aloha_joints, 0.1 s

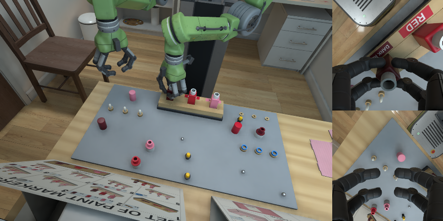R joints 12 -30 72 70 122 146 -26, 427 -269 915, 1 0 -100, -71 70 0, 21, tips 19 -18 130, 18 19 130, -18 18 130, -18 -18 130. L joints -43 -3 31 75 134 128 45, 382 -84 812, 1 0 -100, 68 74 1, 8, tips 19 13 130, 18 -11 131, -18 -11 130, -18 10 131. Torso joints 745. Base. Camera 913 -11 1326, -65 -11 -76, -21 98 4
[-0.756, -0.044, 0.533, 1.305, 2.339, 2.232, 0.785, 0.06, 0.019, 0.013, 0.130, 0.018, -0.011, 0.131, -0.018, -0.011, 0.130, -0.018, 0.010, 0.131, 0.204, -0.526, 1.264, 1.219, 2.124, 2.547, -0.447, 0.17, 0.019, -0.018, 0.130, 0.018, 0.019, 0.130, -0.018, 0.018, 0.130, -0.018, -0.018, 0.130, 0.745, 0.000, 0.000, 0.000]

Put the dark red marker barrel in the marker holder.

[-0.757, -0.043, 0.523, 1.306, 2.349, 2.215, 0.798, 0.08, 0.019, 0.014, 0.130, 0.018, -0.012, 0.131, -0.018, -0.013, 0.130, -0.018, 0.011, 0.131, 0.204, -0.527, 1.264, 1.219, 2.124, 2.547, -0.447, 0.16, 0.019, -0.018, 0.130, 0.018, 0.019, 0.130, -0.018, 0.017, 0.130, -0.018, -0.018, 0.130, 0.745, 0.000, 0.000, 0.000]
